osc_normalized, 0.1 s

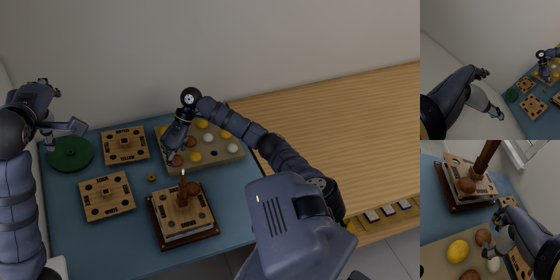R 569 -252 74, 0 1 -100, -15 99 1, 39, tips 15 10 114, 15 84 115, 6 44 74, -10 40 66, -22 39 59. L 550 140 594, 24 -24 -94, -67 67 -34, 96, tips 15 12 123, 21 -106 124, 4 -106 125, -13 -107 122, -28 -104 102. Base. Camera -2 390 1199, 36 -53 -77, -78 -63 7

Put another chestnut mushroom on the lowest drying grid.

[0.020, -0.009, -0.010, 0.006, 0.004, 0.027, 0.20, 0.000, 0.000, 0.000, 0.000, 0.000, 0.000, 0.000, 0.000, 0.000, 0.000, 0.000, 0.000, 0.000, 0.000, 0.000, 0.000, 0.000, 0.000, 0.000, 0.000, 0.000, -1.00, 0.000, 0.000, 0.000, 0.000, 0.000, 0.000, 0.000, 0.000, 0.000, 0.000, 0.000, 0.000, 0.000, 0.000, 0.000, 0.000, 0.000, 0.000]
